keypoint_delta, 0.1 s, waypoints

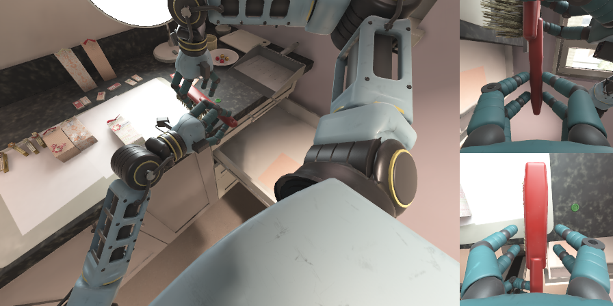R -94 318 424, -11 98 14, 78 0 63, 55, tips 19 -36 131, 19 36 131, -19 36 131, -19 -36 131. L -22 310 324, 63 18 75, 9 -98 17, 15, tips 19 14 130, 19 -17 131, -19 -16 130, -19 16 130. Camera 1340, 0 82 57, 100 0 0

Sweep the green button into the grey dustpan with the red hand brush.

R508468498497500497504500503t500500500i500501500m500500500r500500500 L500499499499515497502486502t500476486i500540474m500538475r500463476
